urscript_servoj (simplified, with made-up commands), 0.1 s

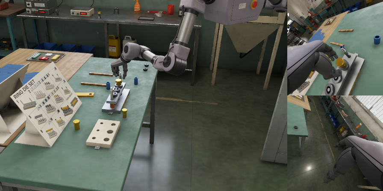R joints -13 69 127 43 -62 40, 450 -425 377, 0 0 -100, 100 0 0, 96, tips 15 -12 123, 26 105 124, 5 106 125, -16 106 122, -40 102 103. L joints -16 26 106 9 -54 26, 408 419 158, 1 0 -100, -97 -24 -1, 39, tips 15 -19 124, 23 -73 126, 5 -73 126, -12 -43 56, -28 -40 51. Torso joints 673. Base. Camera -922 1201 869, 71 -51 -48, -58 -82 2
right: servoj([-0.2192, 1.2025, 2.2220, 0.7532, -1.0883, 0.6917])
right: rq_move(0)
right: set_thumb([0.015, -0.012, 0.123])
right: set_index([0.026, 0.105, 0.124])
right: set_middle([0.005, 0.106, 0.125])
right: set_ring([-0.016, 0.106, 0.122])
right: set_little([-0.040, 0.102, 0.103])
left: servoj([-0.2756, 0.4501, 1.8507, 0.1616, -0.9416, 0.4547])
left: rq_move(153)
left: set_thumb([0.015, -0.019, 0.124])
left: set_index([0.023, -0.073, 0.126])
left: set_middle([0.005, -0.073, 0.126])
left: set_ring([-0.012, -0.043, 0.056])
left: set_little([-0.028, -0.040, 0.051])
set_torso([0.673])
set_base([0.000, 0.000, 0.0000])

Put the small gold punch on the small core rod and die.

right: servoj([-0.2172, 1.1991, 2.2224, 0.7518, -1.0918, 0.6897])
left: servoj([-0.4489, 0.5420, 1.9900, 0.1962, -0.8947, 0.4911])
left: rq_move(126)
left: set_thumb([0.015, -0.014, 0.125])
left: set_index([0.024, -0.078, 0.126])
left: set_middle([0.005, -0.078, 0.126])
left: set_ring([-0.012, -0.040, 0.063])
left: set_little([-0.028, -0.039, 0.055])
set_base([0.000, 0.000, -0.0001])
